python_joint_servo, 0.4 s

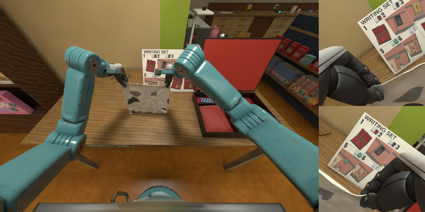R joints 66 15 -49 101 26 -93 58, 576 -39 1040, 13 17 -98, 99 -1 13, 0, tips 14 39 125, 21 51 126, 4 50 126. L joints 49 15 -16 108 22 -98 27, 578 171 1042, 13 -17 -98, -99 1 -13, 0, tips 15 -39 125, 22 -51 126, 4 -48 126. Torso joints 311. Base. Head 0 49. Camera 146 0 1363, 66 0 -75, 0 -100 0
right.servo_j([1.158, 0.260, -0.861, 1.765, 0.449, -1.624, 1.014])
right.gripper.move(0.000)
right.move_thumb(0.014, 0.039, 0.125)
right.move_index(0.021, 0.051, 0.126)
right.move_middle(0.004, 0.050, 0.126)
left.servo_j([0.861, 0.262, -0.286, 1.893, 0.379, -1.714, 0.474])
left.gripper.move(0.000)
left.move_thumb(0.015, -0.039, 0.125)
left.move_index(0.022, -0.051, 0.126)
left.move_middle(0.004, -0.048, 0.126)
torso.move(0.311)
base.move(0.000, 0.000, 0.000)
head.move(0.001, 0.849)

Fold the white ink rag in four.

right.servo_j([1.037, 0.328, -0.927, 2.007, 0.285, -1.636, 1.111])
right.move_thumb(0.015, 0.049, 0.123)
right.move_index(0.020, 0.043, 0.123)
right.move_middle(0.004, 0.046, 0.125)
left.servo_j([0.657, 0.311, -0.281, 2.143, 0.310, -1.639, 0.511])
left.move_thumb(0.016, -0.049, 0.122)
left.move_index(0.020, -0.045, 0.124)
left.move_middle(0.004, -0.045, 0.124)
